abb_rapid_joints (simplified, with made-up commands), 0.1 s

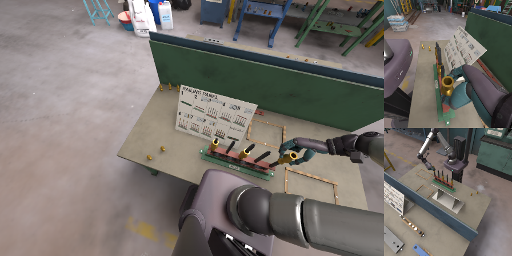R joints 80 44 53 107 2 77 -82, 313 -115 257, -49 21 -84, 41 91 -1, 28, tips 14 24 124, 23 66 125, 6 68 125, -10 43 56, -22 42 51. Torso joints 728. Base. Head 25 62. Camera 0 179 834, 43 20 -88, 42 -91 0
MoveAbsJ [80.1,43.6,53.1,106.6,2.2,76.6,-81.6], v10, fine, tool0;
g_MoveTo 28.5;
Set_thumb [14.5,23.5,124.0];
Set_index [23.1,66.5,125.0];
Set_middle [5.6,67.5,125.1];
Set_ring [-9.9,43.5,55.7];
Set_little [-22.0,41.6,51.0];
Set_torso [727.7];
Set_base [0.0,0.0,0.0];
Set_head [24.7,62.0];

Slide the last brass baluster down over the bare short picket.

MoveAbsJ [78.1,48.0,50.1,107.0,-0.6,72.2,-82.5], v200, fine, tool0;
g_MoveTo 13.7;
Set_thumb [16.5,44.2,118.2];
Set_index [21.9,56.8,122.3];
Set_middle [5.5,55.8,120.4];
Set_ring [-9.9,43.7,55.4];
Set_little [-21.4,41.2,50.5];
Set_base [0.1,-0.1,0.0];
